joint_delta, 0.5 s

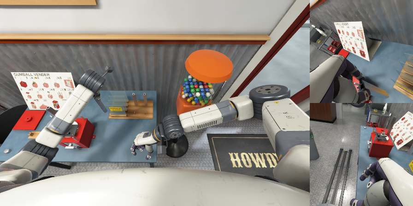R joints 66 28 -113 118 61 -27 30, 242 63 259, -44 14 -89, 28 96 2, 28, tips 15 17 125, 15 76 126, 7 43 74, -10 40 66, -21 39 60. L joints 25 33 -28 110 3 -111 81, 522 316 324, 1 0 -100, -50 -87 0, 8, tips 16 -30 124, 17 -60 126, 6 -45 62, -11 -43 56, -22 -42 51. Torso joints 945. Base. Head 0 56. Camera 121 0 865, 56 0 -83, 0 -100 0

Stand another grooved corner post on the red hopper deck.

R500501500502499499501499t500500500i500500500m500500500r500500500l500500499 L587713407485734460766492t503485496i502517494m500500500r500500500l501501501 B500500500 E500500
